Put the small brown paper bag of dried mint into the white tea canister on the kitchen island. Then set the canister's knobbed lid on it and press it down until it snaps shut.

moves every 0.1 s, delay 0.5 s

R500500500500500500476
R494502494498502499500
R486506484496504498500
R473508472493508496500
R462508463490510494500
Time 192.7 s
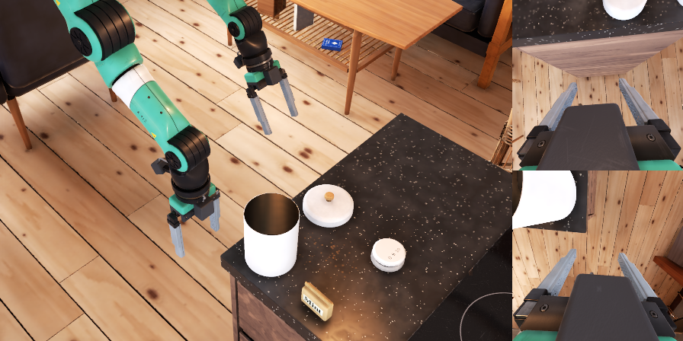C547 R467743429500600500429500430080e434639457 L512742515534588466429500430080e456653571

R454503459487512492500
R448497460486513492500
R446491462486514492500
R445486464487513493500
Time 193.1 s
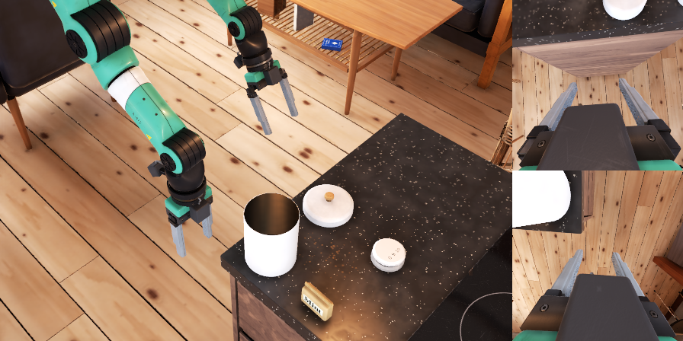C547 R464744427501600498427499432056e432640458 L512742515534588466429500430080e456653571

R445482466488513493500
R445479467488513494500
R449480471490512495500
R458483476491510496500
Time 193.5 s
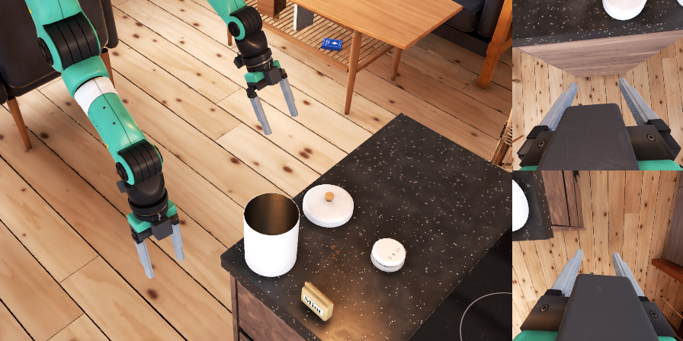C547 R450745414508598484418498443056e418648463 L512742515534588466429500430080e456653571

R471488484494507497500
hold
R494497496
R498500499
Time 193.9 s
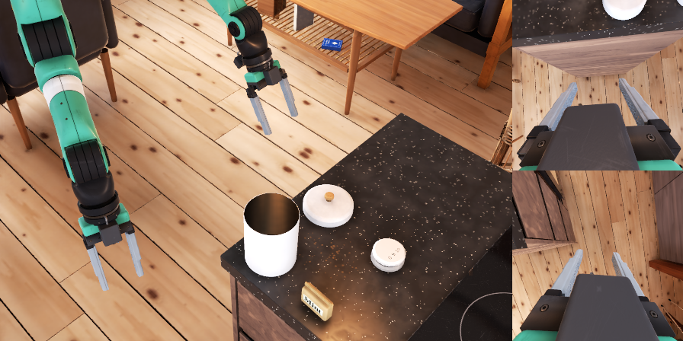C547 R432739403513594470410498456056e405653471 L512742515534588466429500430080e456653571

hold
hold
R500500500 B501501501
B507504507
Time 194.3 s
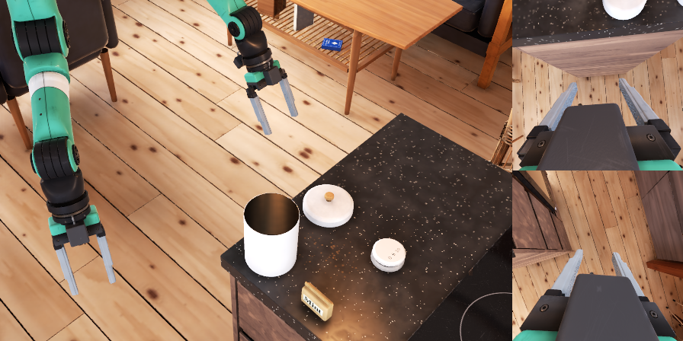C547 R422735398514592463407499463056e401654475 L512742515534588466429500430080e456653571

B517511517
B529520529
B539528540
B546533548
B551537553
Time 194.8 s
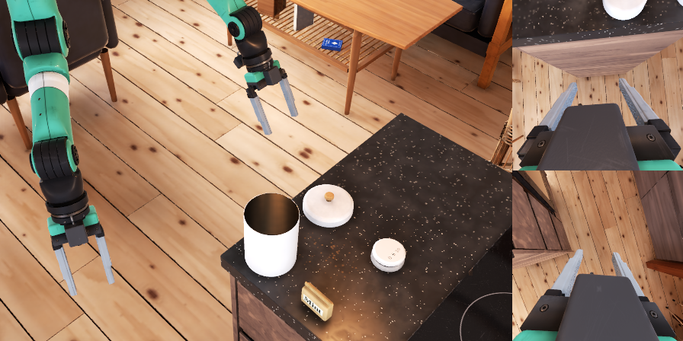C547 R422735398513592463407498463056e401654475 L512742515534588466429500429080e456653571

B554539555
B553538555
B549535552
B543531545
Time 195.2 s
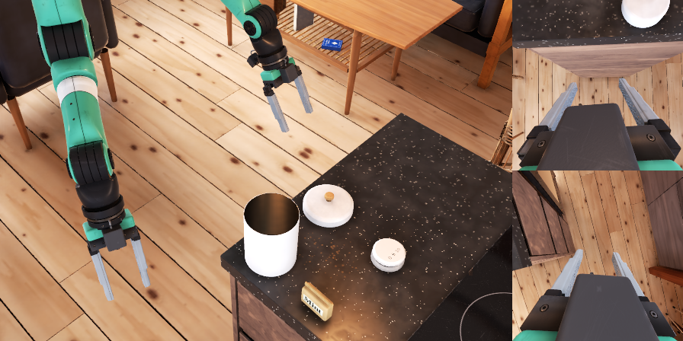C547 R443735395516592464410498456056e417654471 L525742519536588469434500424080e465653571

B535525536
B525517526
B513509514
hold
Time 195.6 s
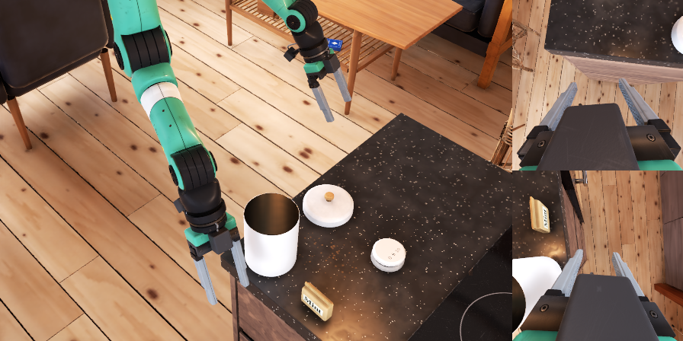C547 R490735395521592467418498443056e452654465 L551742529541588474447500415080e483653571

hold
hold
hold
hold
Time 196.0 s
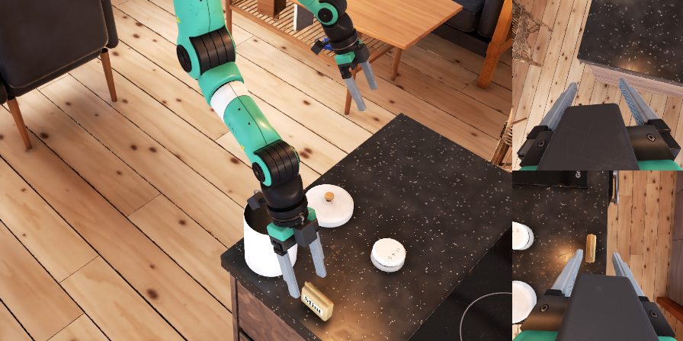C547 R522735399525592469425498434056e476654464 L568742539543588479456500410080e496653573

R501507499502500501488
R503515497504500503500
R505522496506499504500
R506524495507499505500
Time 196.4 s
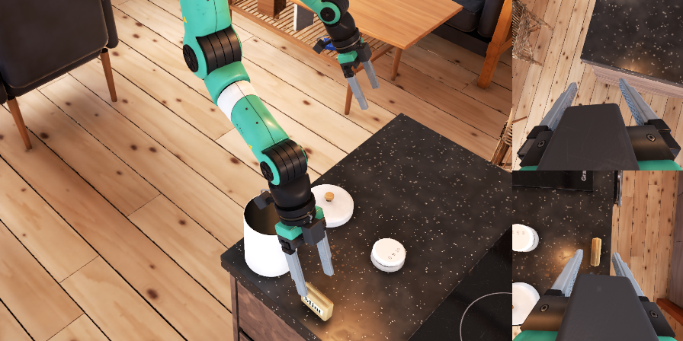C547 R523735399525592469425498434056e478654465 L568742540543588479457500410080e497653574

R505523496507499505500
R504519496506500504500
R503512498
hold
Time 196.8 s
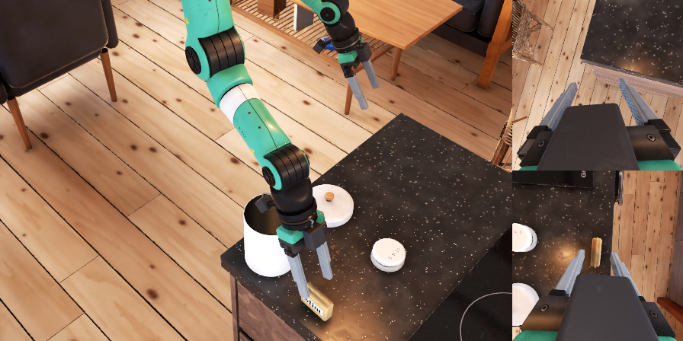C547 R524738399524593472425499434044e479653463 L568742540543588479457500410080e497653574

hold
hold
R500500500
hold
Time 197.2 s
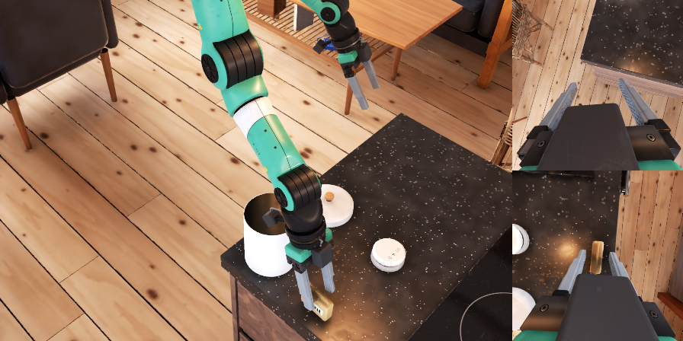C547 R526746397519596479426500433044e487649451 L569742539543588479457500410080e497653574

R500500500500500500465
hold
hold
hold
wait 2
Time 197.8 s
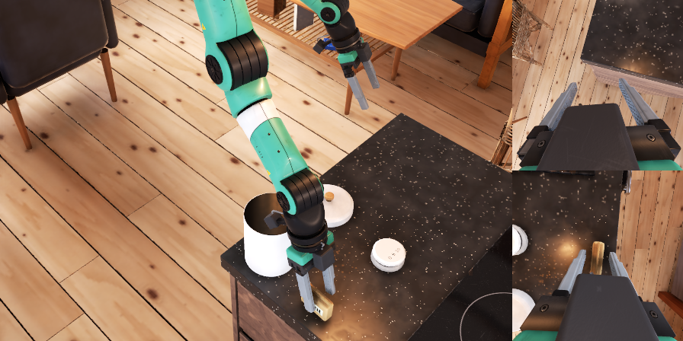C547 R526747397519596480426500433044e489648448 L568742540543588479457500410080e497653574

R500494500498500499500
R500482500496501497500
R500469500491501494500
R500458500487501491500
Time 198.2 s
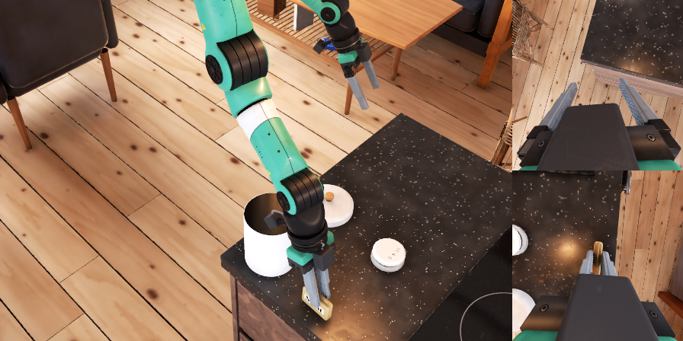C547 R526746397519596480426500433015e489648448 L568742539543588479457500410080e497653574

R499450501484501489500
R499443501483502487500
R498439503484502487500
R495438507485502488500
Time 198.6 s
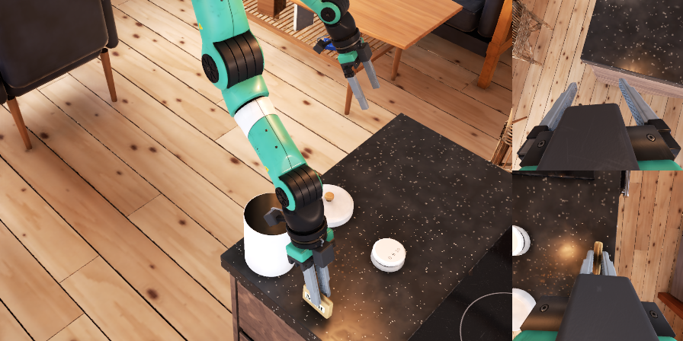C547 R526743397520595477425500434015e487649451 L569742540543588479457500410080e497653574

R488444517488502490500
R479456529491503492500
R470471541494503494500
R465484549498503497500
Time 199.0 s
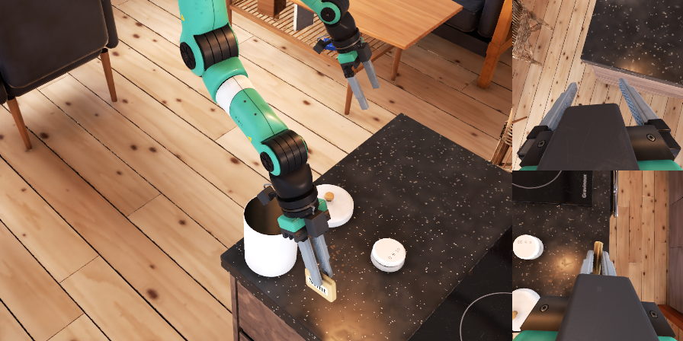C547 R526727397530587461424497435015e476654467 L568742540543588480457500410080e497653574

R462493552501503499500
R462497554504503500500
R465499549504503501500
R471500541504503501500
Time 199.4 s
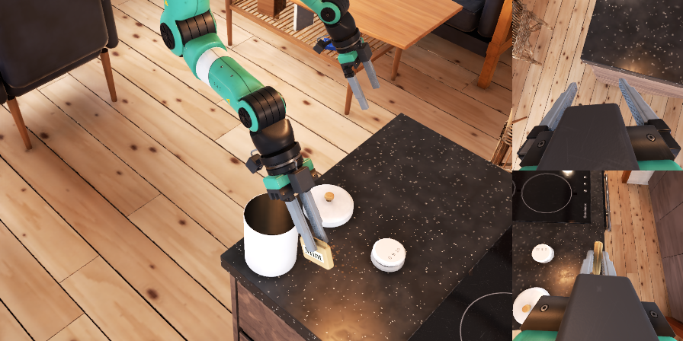C547 R521710403538577449422497438015e466654482 L569742539543588480457500410080e497653574

R480500528
R489500515
hold
hold
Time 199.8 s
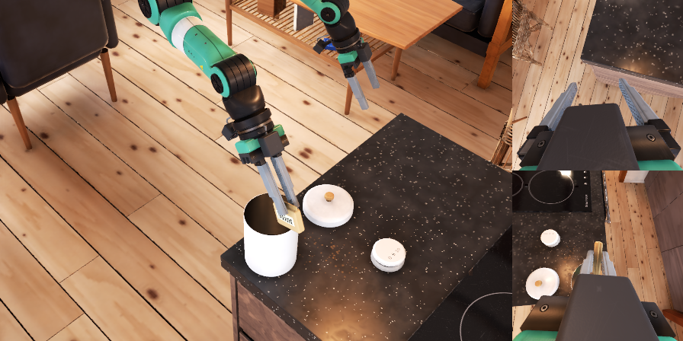C547 R509707420537577449420499440015e454649500 L568742540543588480457500410080e497653574

hold
R501513499503500503500
R502526498507500505500
R503541496510500507500
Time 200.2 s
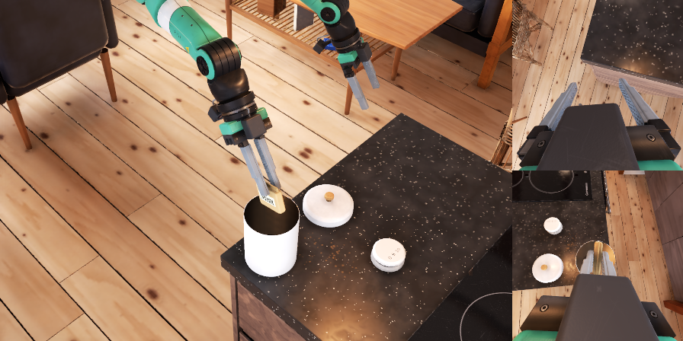C547 R503707430535579450418500442015e447643509 L568742540543588479457500410080e497653574

R504549496512500508500
R503553496512500509500
R502552497512500509500
R501548498511500508500
R501543498510500507500
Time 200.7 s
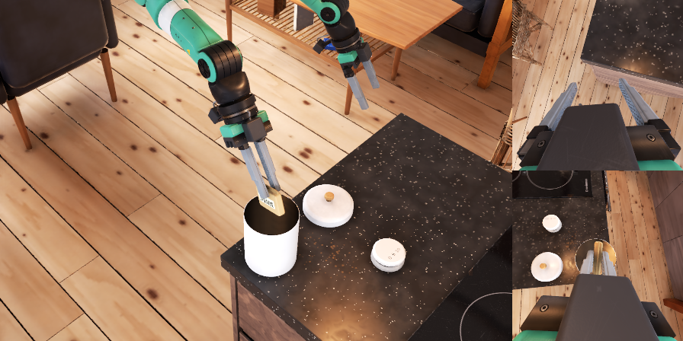C547 R503710430534581452418500442015e448644507 L568742540543588479457500410080e497653574

R502537498509500507500
R502531498508500506500
R502525498506500505500
R501519499505500504500
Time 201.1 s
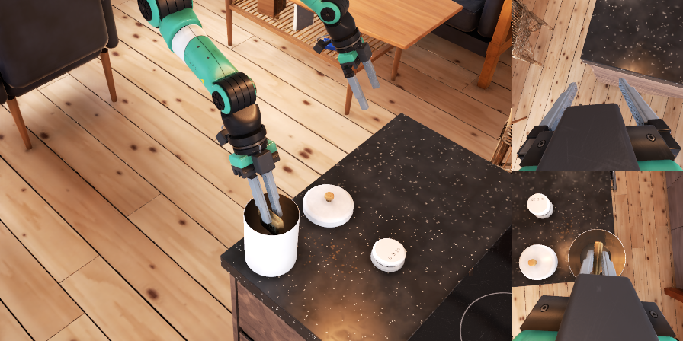C547 R504727428526589463418500442015e455650497 L568742540543588479457500410080e497653574

R500512499
hold
R500502500
hold
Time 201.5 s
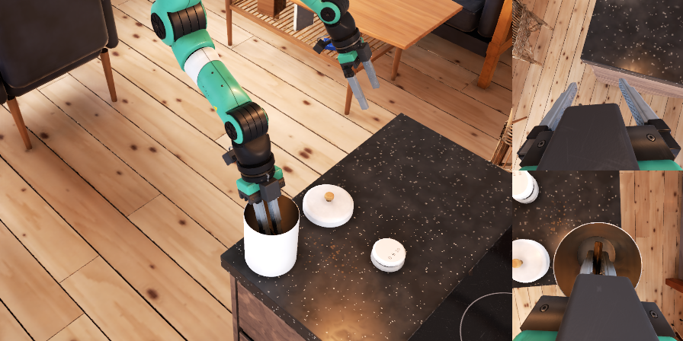C547 R505740427519595473418500442015e462653488 L568742540543588479457500410080e497653574

hold
hold
R500500500500500500517
hold
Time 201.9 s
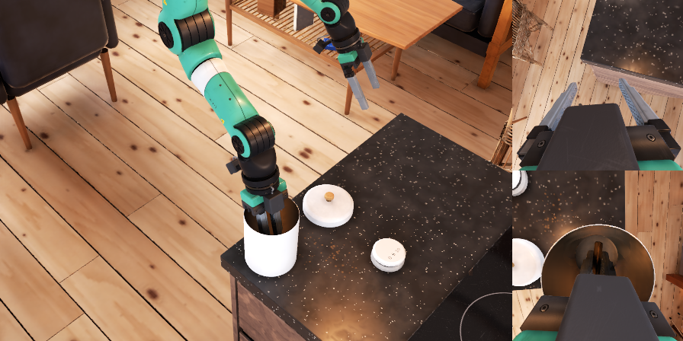C547 R505745427516596478419500442015e465654483 L568742540543588479457500410080e497653574

hold
hold
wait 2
R500492500498500498500
R499478501495500496500
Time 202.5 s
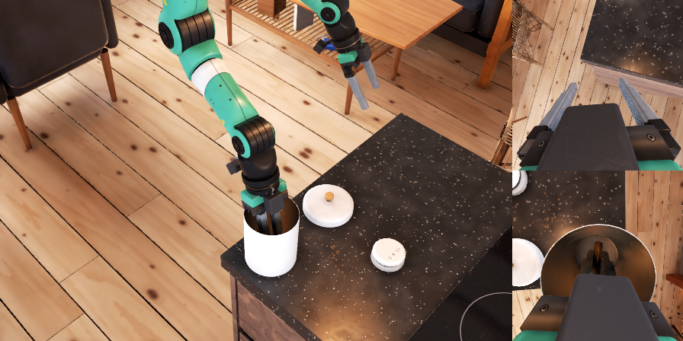C547 R505745427516596478418500442017e465654483 L568742540543588479457500410080e497653574

R499461502491500493500
R498446502488500491500
R499437505486499490514
R500434509486497490500
R507444517489492491500
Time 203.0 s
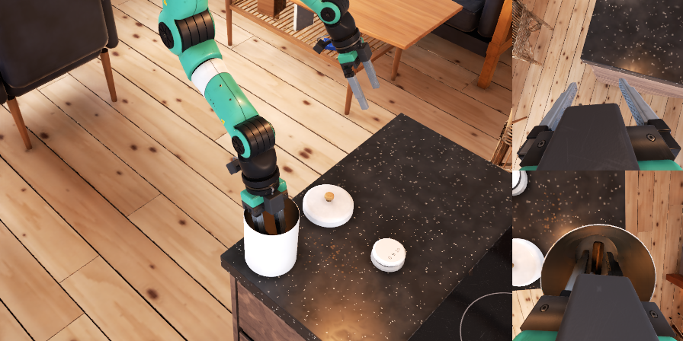C547 R505745427516596477418500442032e465654483 L569742539543588479457500410080e497653574

R518463526494485494500
R528482533498480497500
R533494537500477499500
R535502538500476500500
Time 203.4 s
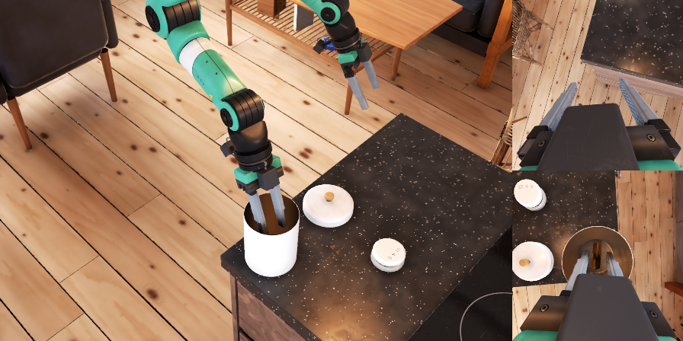C547 R505730428524591466419500442032e457651495 L568742540543588479457500410080e497653574

R535508538501475500500
R536517538501475499500
R535526539501475499500
R533537538500476498500
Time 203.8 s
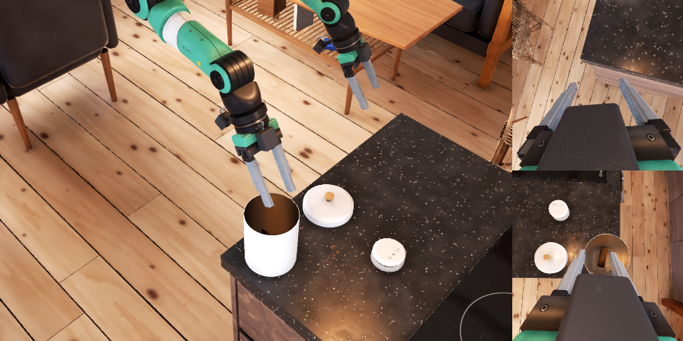C547 R509715435535586462427500432046e447647501 L568742540543588479457500410080e497653574

R531547535500478497500
R526550530499481497500
R520545524499486498500
R513532516500490498500
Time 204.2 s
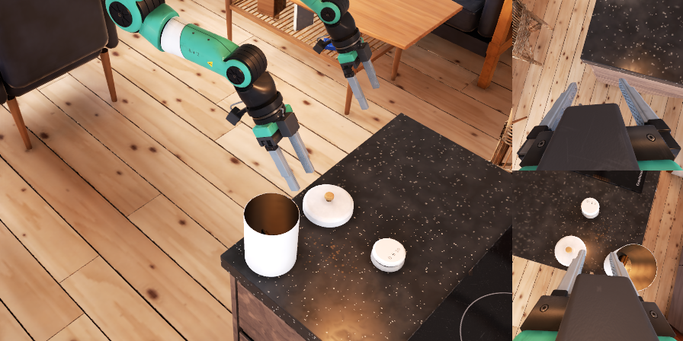C547 R520717446544586473448500415046e442648491 L568742539543588479457500410080e497653574

R507518509
hold
hold
hold
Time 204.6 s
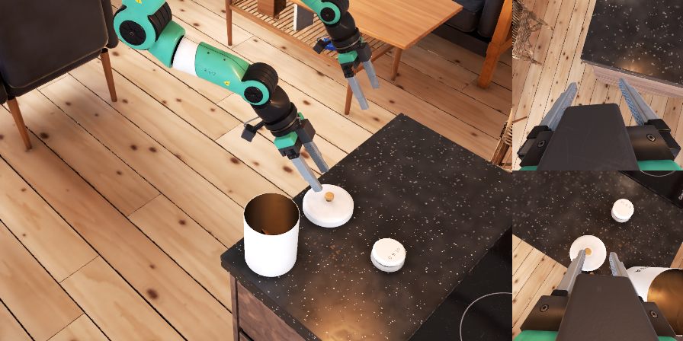C547 R531730458552584484471500404046e447651482 L568742540543588479457500410080e497653574

hold
R502509500500500500494
R504518499
R506524499
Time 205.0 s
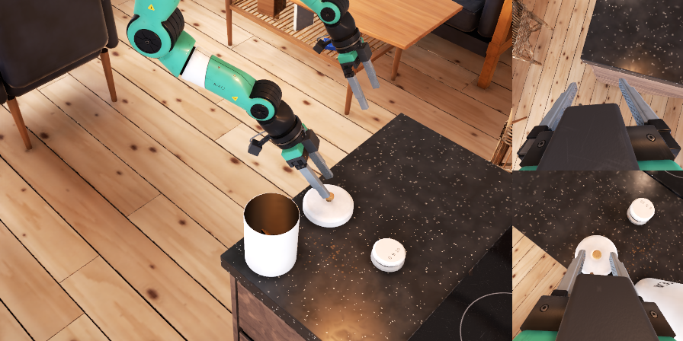C547 R534739462554583489479500402046e452652480 L568742540543588479457500410080e497653574

R505523498
R504515499
hold
R500502500
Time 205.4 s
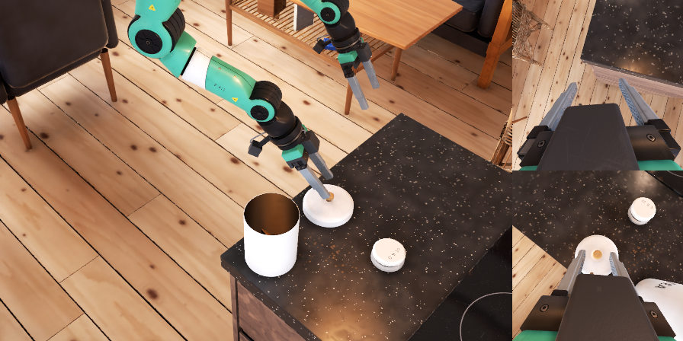C547 R535740462554583489479501402042e452653480 L568742540543588479457500410080e497653574

hold
hold
hold
hold
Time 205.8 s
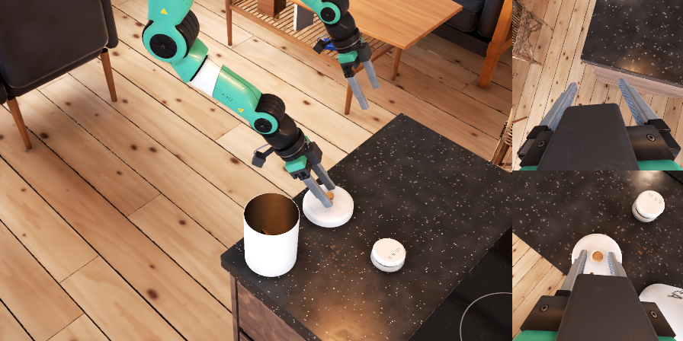C547 R536747461554583489479501402040e459654478 L569742540543588479457500410080e497653574

R500500500500500500460
hold
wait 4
R500492500
R500477499
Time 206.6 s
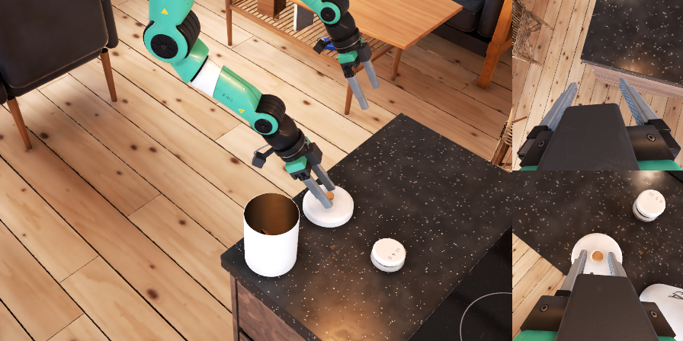C547 R536747461554583489479500402039e459654478 L568742540543588479457500410080e497653574

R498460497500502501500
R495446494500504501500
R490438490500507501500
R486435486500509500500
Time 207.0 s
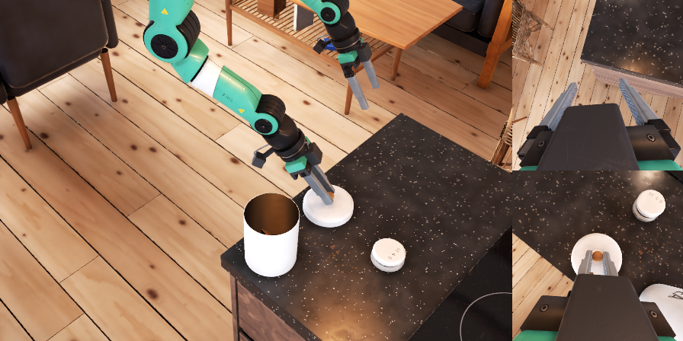C547 R536747461554583489479500402020e459654478 L568742540543588479457500410080e497653574

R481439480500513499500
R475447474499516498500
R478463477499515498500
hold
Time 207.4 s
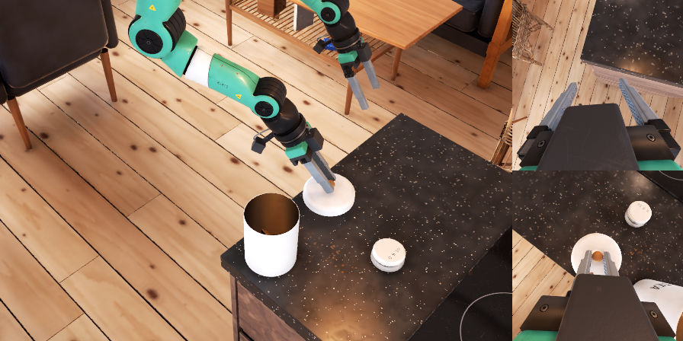C547 R535734460553584488477500403022e452653480 L568742539543588479457500410080e497653574

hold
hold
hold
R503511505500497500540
